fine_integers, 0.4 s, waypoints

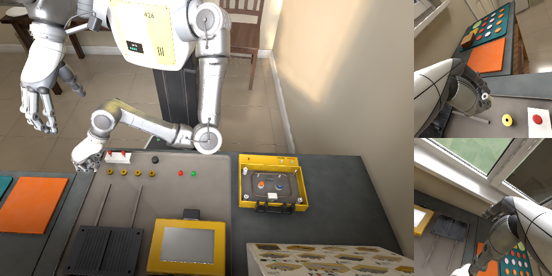R 561 36 442, 0 0 -100, 100 0 0, 104, tips 9 -10 133, 25 112 135, 7 113 135, -11 113 131. L 518 -72 91, 1 0 -100, -76 65 0, 7, tips 16 -38 134, 26 -63 135, 7 -59 135, -11 -46 61. Base. Camera 856 467 836, -61 -20 -77, -30 95 0
56142,3612,44228,-22205,-22209,31,10370,876,-995,13308,2490,11223,13493,653,11267,13535,-1139,11306,13135,51806,-7212,9136,-13169,28465,-48,733,1646,-3770,13388,2554,-6314,13522,657,-5932,13460,-1086,-4610,6090,0,0,0

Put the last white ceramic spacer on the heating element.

56113,3661,44239,-22210,-22213,38,10370,877,-993,13308,2491,11221,13493,655,11266,13535,-1140,11305,13136,50566,1671,12176,-15031,27569,20,0,1645,-4719,13089,2457,-5775,13338,642,-5697,13366,-1083,-4572,6115,2,5,3
